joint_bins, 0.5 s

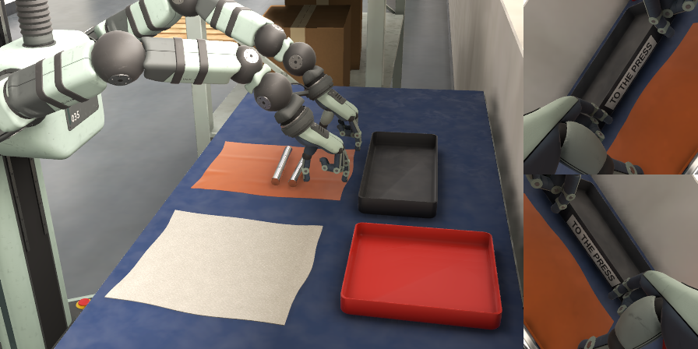R joints 117 7 48 61 43 -12 -33, 680 -89 32, 0 0 -100, 99 13 0, 41, tips 13 2 105, 12 74 105, 5 37 63, -8 34 55. L joints 124 -5 18 63 14 -23 -9, 686 75 30, 0 0 -100, -99 17 0, 43, tips 13 -1 104, 13 -77 105, 5 -36 63, -8 -34 56. Torso joints 571. Base. Camera 858 -1255 606, -23 87 -43, 97 23 -4

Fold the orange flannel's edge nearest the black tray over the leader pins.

121 125 125 121 123 129 127 112 128 130 128 128 126 128 128 128 128 128 127 127 118 126 126 117 127 127 127 112 128 126 128 128 131 128 128 128 127 127 128 128 128 128 128 128
